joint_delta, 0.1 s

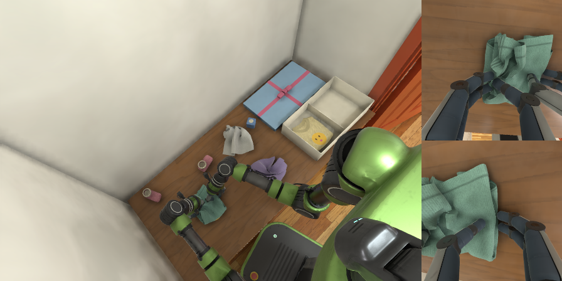R joints -5 -1 94 48 -78 106, 485 -82 20, 4 17 -98, -24 -95 -18, 20, tips 0 -20 146, 12 18 146, -12 18 146. L joints -16 14 86 40 -97 97, 514 25 60, 0 0 -100, -26 -97 0, 0, tips 0 9 145, 12 -4 147, -12 -5 146. Torso joints 635. Base. Camera 185 80 1257, 35 -29 -89, -83 -54 -15

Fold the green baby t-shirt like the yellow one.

R497502495497504502494t500501500i500495500m500495500 L500501500500500500500t500477488i500518490m500518490 B500500500
